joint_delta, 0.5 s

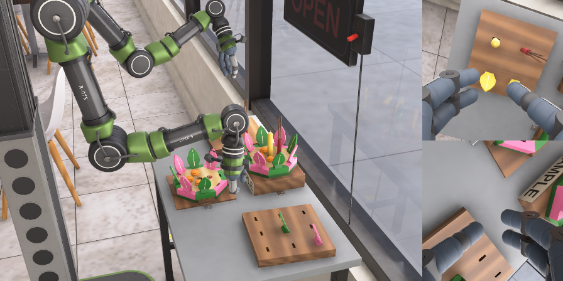R joints 8 3 103 -13 -111 -72, 493 -241 139, 21 39 -90, 45 78 44, 17, tips 0 -18 146, 12 17 147, -12 17 146. L joints 15 25 92 41 -107 102, 622 293 264, 10 5 -99, 22 -98 -2, 28, tips 0 23 146, 12 -22 147, -12 -22 147. Torso joints 767. Base. Camera 159 -1406 986, 19 85 -50, 97 -24 -4

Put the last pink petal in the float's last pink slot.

R586630322556480899500t500500500i500500500m500500500 L500500501500500500501t500500500i500500499m500500499 B500500500
